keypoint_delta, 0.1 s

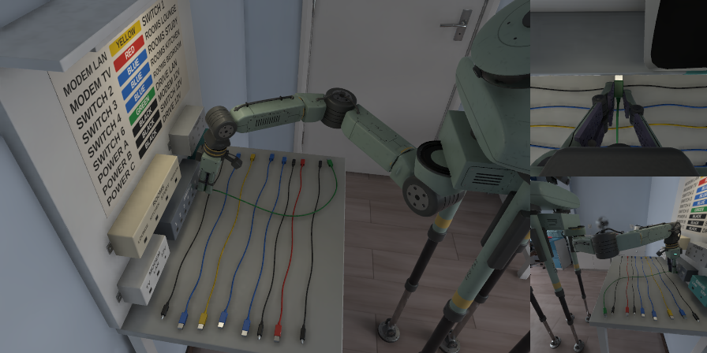R -181 809 866, -26 96 5, 18 -1 98, 14. Base. Camera 894, 0 67 75, 100 0 0

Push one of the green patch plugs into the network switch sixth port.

R494500500500500513495500487 B500500500
